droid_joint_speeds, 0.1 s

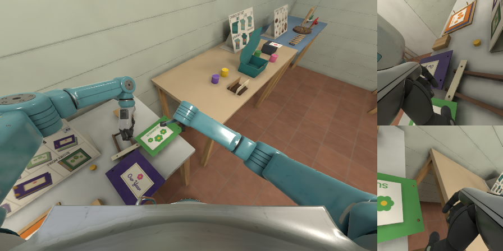R joints 44 2 -59 87 5 -85 57, 497 30 921, 0 0 -100, 100 5 0, 29, tips 16 16 107, 16 77 107, 7 44 74. L joints 77 31 -95 60 104 -103 -147, 440 274 921, -1 0 -100, 100 5 -1, 29, tips 16 -17 107, 16 -77 108, 6 -44 74. Torso joints 388. Base. Head 0 54. Camera 116 0 1434, 58 0 -81, 0 -100 0

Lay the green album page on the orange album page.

[-0.09, -0.05, -0.07, -0.17, -0.10, 0.18, 0.06, 0.69, 0.000, 0.000, 0.000, 0.000, 0.000, 0.000, 0.000, 0.000, 0.000, -0.15, -0.13, -0.01, -0.23, -0.08, 0.11, -0.12, 0.70, 0.000, 0.000, 0.000, 0.000, 0.000, 0.000, 0.000, 0.000, 0.000, 0.000, 0.000, 0.000, 0.00, 0.00, 0.00]
